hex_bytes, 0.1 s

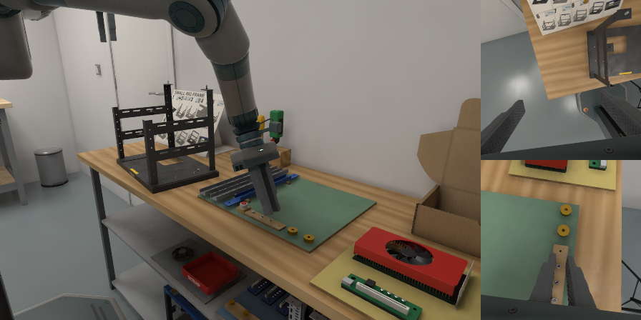R 78 364 708, 29 91 -31, -72 0 -69, 18. L -568 -88 1412, 0 100 0, 63 0 -78, 128. Base. Camera 1219, 0 31 95, 100 0 0

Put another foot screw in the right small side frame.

800800800800800800DC3800800800800800800000800800800
